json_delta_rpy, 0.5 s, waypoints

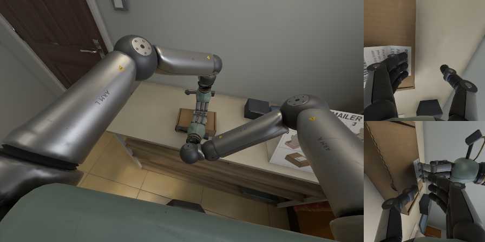R 554 -7 916, 95 -11 -31, 31 0 95, 20, tips 0 -22 146, 23 15 147, 0 16 147, -23 16 147. L 687 -7 893, 22 1 -98, 97 3 22, 69, tips 0 44 145, 23 -43 147, 0 -43 147, -23 -43 147. Base. Head 10 52. Camera 129 13 1445, 60 11 -79, 17 -99 0

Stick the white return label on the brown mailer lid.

{"right": {"position": {"x": -3.8, "y": -0.2, "z": 1.5}, "grip": 0.02, "thumb": {"thumb_x": 0.0, "thumb_y": 6.5, "thumb_z": -1.5}, "index": {"index_x": 0.0, "index_y": 0.1, "index_z": 0.0}, "middle": {"middle_x": 0.0, "middle_y": 0.1, "middle_z": 0.0}, "ring": {"ring_x": 0.0, "ring_y": -0.3, "ring_z": 0.0}}, "left": {"position": {"x": -2.1, "y": 0.1, "z": -9.0}, "rotation": {"roll": 0.1, "pitch": -0.5, "yaw": -0.1}, "grip": 0.60, "thumb": {"thumb_x": 0.0, "thumb_y": 1.0, "thumb_z": -0.1}, "index": {"index_x": 0.0, "index_y": -4.6, "index_z": 0.9}, "middle": {"middle_x": 0.0, "middle_y": -5.5, "middle_z": 0.8}, "ring": {"ring_x": 0.0, "ring_y": -5.2, "ring_z": 0.3}}, "base": {"forward": -0.1, "left": 0.1, "turn_left": 0.0}, "head": {"pan": -0.1, "tilt": 0.1}}
